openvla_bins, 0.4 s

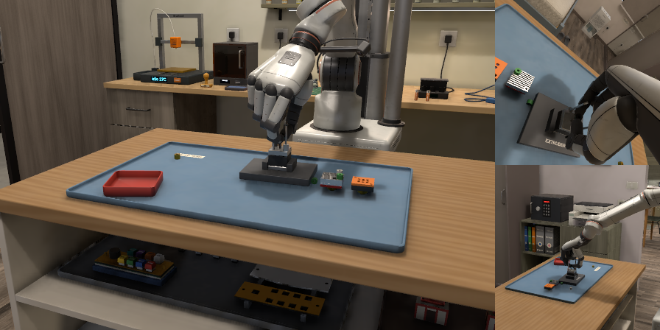R 64 -46 922, -16 92 36, -51 24 -83, 0, tips 24 52 154, 26 80 157, 9 64 89, -15 61 79, -31 59 72. Base. Camera 312, 1 -95 -30

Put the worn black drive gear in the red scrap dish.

128 116 124 128 128 128 0 128 128 128 128 128 128 128 127 128 128 128 128 127 128 129 128 128 128
